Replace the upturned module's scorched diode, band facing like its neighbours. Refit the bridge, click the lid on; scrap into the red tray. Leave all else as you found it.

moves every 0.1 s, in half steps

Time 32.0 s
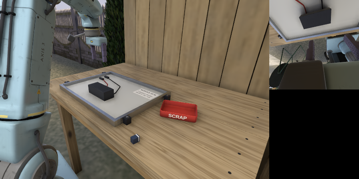C524 R455542429500600500571501430072e451481348

hold
R500502500500498500500
R501504498500492500500
R500512496500478500500
R501524494500460500500
R500536491500446500500
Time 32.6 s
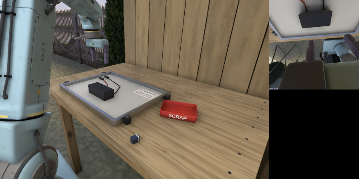C524 R455545428500600500582500443072e451481348

R501546489500436500500
R501550489500430500500
R501552489500430500500
R502552488500432500500
R502550488500432500500
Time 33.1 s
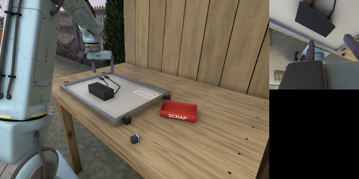C524 R456557426500600500600500497072e454481348

R501548489500430500500
R501542489500432500500
R501534489500436500500
R500524491500442500500
R499514493500456500500
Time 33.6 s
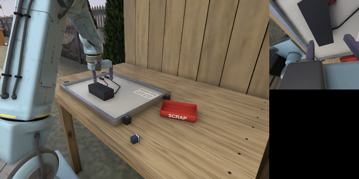C524 R456569423500600500578500562072e458482350

R500506496500476500500
R501504498500490500500
hold
R500500500
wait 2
R497502501
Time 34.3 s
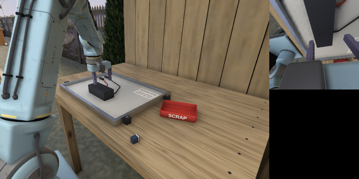C524 R456570422500600500571500571072e459482349

R489516503
R480536508500498500500
R486556509
R496562507
R503548504
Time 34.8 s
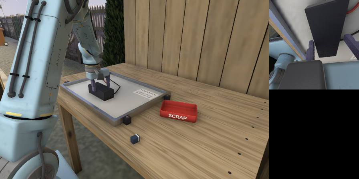C524 R453581424500600499570500571072e460486356

R504526502
R502510501
hold
hold
R502500501500500500460
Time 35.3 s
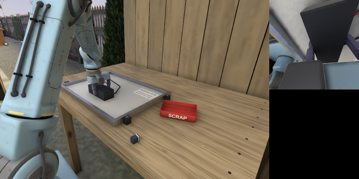C524 R453584424500600500570500571072e460487358

R502500501500500500460
R502500501500500500460
R500500500500500500460
R500500500500500500490
R500500500500500500490
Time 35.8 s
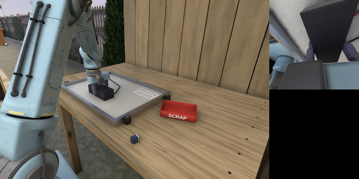C524 R453584424500600500570500571057e460487358

R500500500500500500490
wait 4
R500498500
R500494500
R500486500
R500472500
R503452499
R507452499
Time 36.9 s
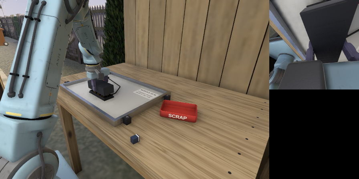C524 R454577424500600500570500571057e460485355

R523458494
R542464488
R567478483
R585492479
R593500474
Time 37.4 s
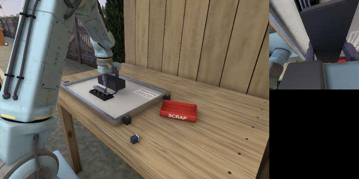C524 R468571420500600500570500571057e463483348

R594500475
R593502476
R586508477
R564530481
R544552489501500498500
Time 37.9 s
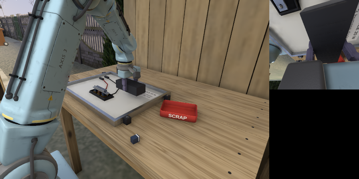C524 R492576414500600500570500571057e471484346

R522560496
R508550497
R499532497
R498516499
R500506500
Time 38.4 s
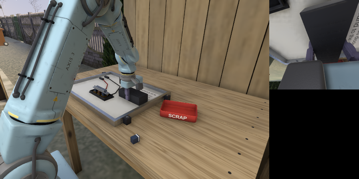C524 R494586413500600500570500571057e475487350

hold
hold
hold
R500500500500500500515
hold
hold
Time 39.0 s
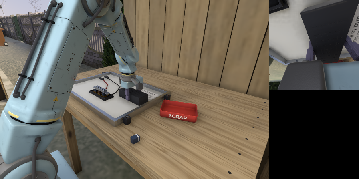C524 R494586413500600500570500571071e475487350

hold
hold
hold
R496492498
R494478495
R491458495
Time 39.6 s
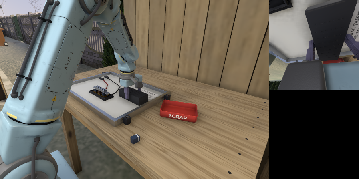C524 R493582412500600500570500571072e474486348

R491438500
R472442510500500500460
R441466523500500500460
R409488536499500502460
R388498546500500500469
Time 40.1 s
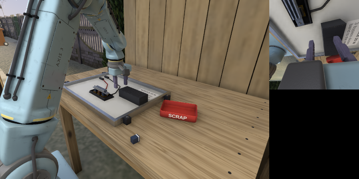C524 R478572418500600500570500571041e467483347

R386502547
R392502543
R421514531
R459536519
R486542509
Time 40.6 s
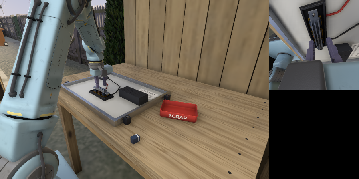C524 R457578427501600500570500571030e461486356

R500532504
R503516504500500500482
hold
R502500501
hold
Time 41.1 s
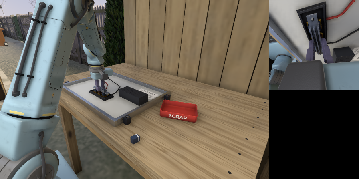C524 R457581428500600500570500571017e461487358

hold
hold
hold
R500500500500500500490
hold
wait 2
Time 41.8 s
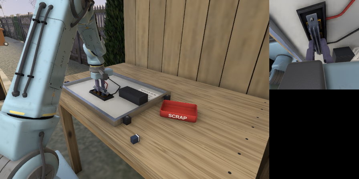C524 R457581428500600500570500571017e461487358

hold
R500490500
R501478498
R505466496
R510464489
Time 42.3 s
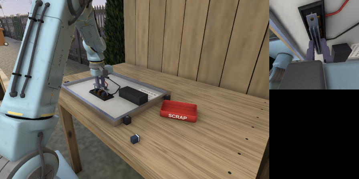C524 R458575427500600500570500571017e461486356

R525476473
R544492455
R561498439
R569500428
R572500422
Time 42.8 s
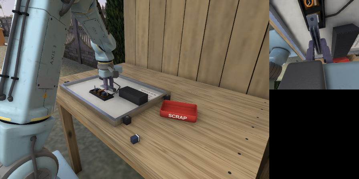C524 R472573412500600500570500571017e462481344

R567506427
R551526445
R538546461
R520556479
R506550492
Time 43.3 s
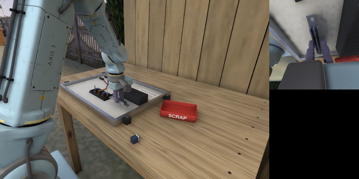C524 R483583400500600500570500571017e466480339

R500534500500498500500
R500516500
R500506500
hold
hold
hold
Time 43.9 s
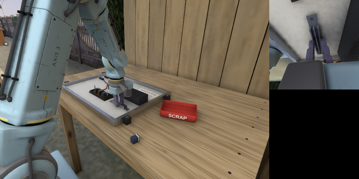C524 R483587400500600500570500572017e468481342

R500500500500500500510
hold
hold
hold
R498492499
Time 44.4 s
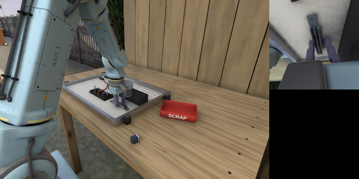C524 R483587400500600500570500572027e468481342

R496478498
R491456500500500500511
R486434511
R470436527
R452460549
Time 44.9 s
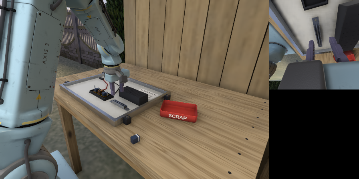C524 R478573404500600500570500572038e463478337

R435486565
R426498574
R426506572
R431514568
R448530552
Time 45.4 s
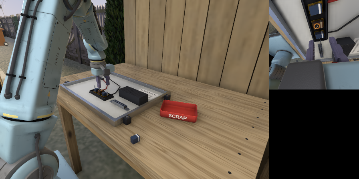C524 R459574423500600500570500572038e461483351

R469550534
R488552519
R498532508
R503514504
hold
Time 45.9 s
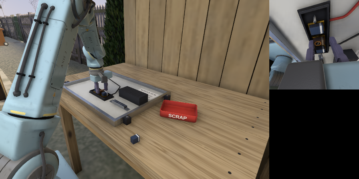C524 R456584427500600500570500572038e462488359

hold
R500500500500500500481
hold
hold
hold
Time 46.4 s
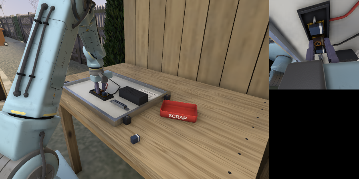C524 R456584427500600500570500572025e462488359

hold
hold
R500500500500500500490
hold
hold
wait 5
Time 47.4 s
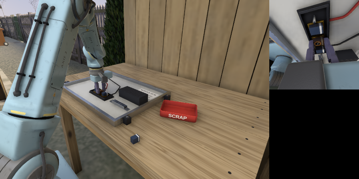C524 R456584427500600500570500572025e462488359

R500492500
R501478498
R504454497
R514438494
R544446480500502500500
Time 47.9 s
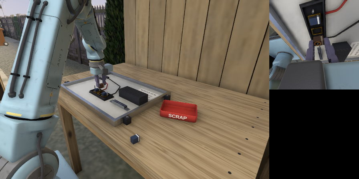C524 R459573426500600500570500572025e461485354

R577466465500504500500
R603484454500504500500
R614496449500504500500
R619500445500504500500
R622500444500504500500
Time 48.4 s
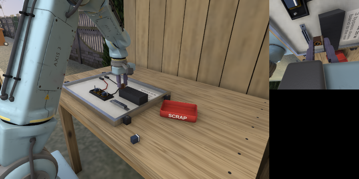C524 R488570412500600500573500569025e467482343

R623500445500506500500
R621500445
R622500444500504500500
R622500444500504500500
R622506444498504499500
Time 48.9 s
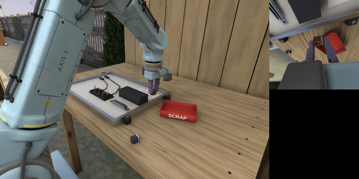C524 R522570397500600500575500566025e478483337

R617516448500504500500
R603540454500504500500
R583562462500504500500
R548564477
R518552491
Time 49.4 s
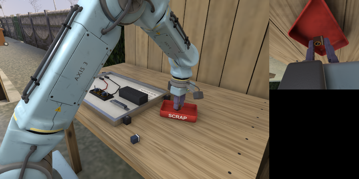C524 R543583387499600500577501563025e493491337

R503532499
R499518502
hold
hold
hold
R500502500500500500510
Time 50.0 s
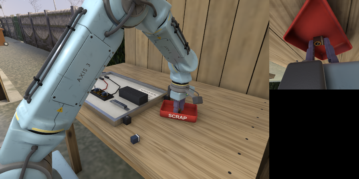C524 R544586387500600500577500563025e495492338

hold
R500500500
hold
R498492499
R494478495
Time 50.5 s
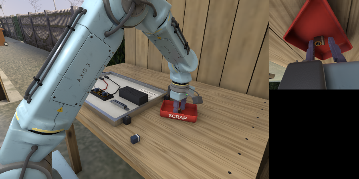C524 R543586387500600500577500564035e495492338

R481458485500500500503
R461438471500502500500
R441440453
R421466439500504500500
R410488431500504500500
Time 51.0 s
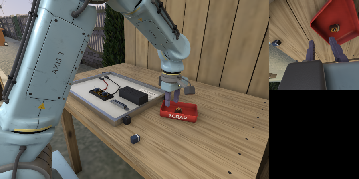C524 R530573377500600500578499562038e479481328

R406496429500504500500
R407500427499504502500
R406500429499504502500
R408500430500504500500
R414500435
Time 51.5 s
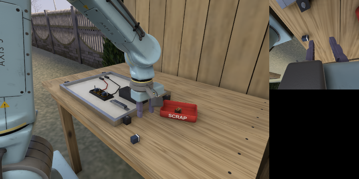C524 R507573359500600500580499559038e454473316

R434504450499502502500
R463510472499502502500
R484512487
hold
hold
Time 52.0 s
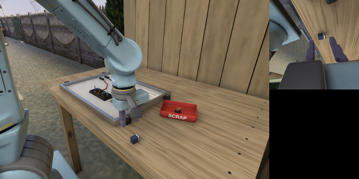C524 R495575349500600500581500558038e444472312

hold
hold
hold
R512514490
R523528482
R524546483
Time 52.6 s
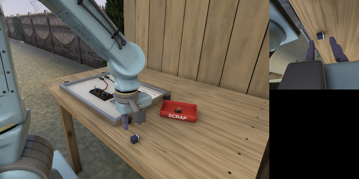C524 R497578348500600500581500558038e448473313

R520556488
R512544495
R506522501
R504508502
R502502501
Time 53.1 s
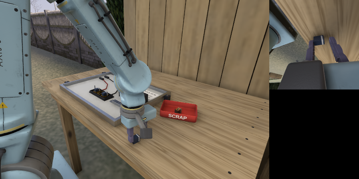C524 R501587346500600500581500558038e458474316

hold
R500500500500500500481
R500500500
hold
hold
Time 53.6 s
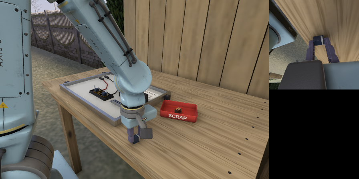C524 R501587346500600500581500558025e458474316

hold
hold
R500500500500500500490
hold
hold
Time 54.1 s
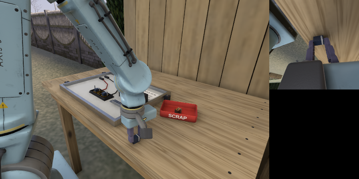C524 R501587346500600500581500558025e458474316

hold
hold
R499486502
R497468505
R486440527
R472422553500496500500
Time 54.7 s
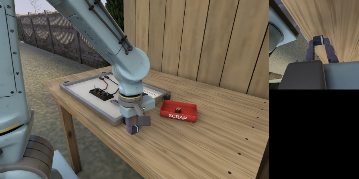C524 R498578351500600500581500558025e451473314

R455436583500494500500
R444466604500494500500
R437486618500492500500
R434496619500492500500
R437502618502494501500
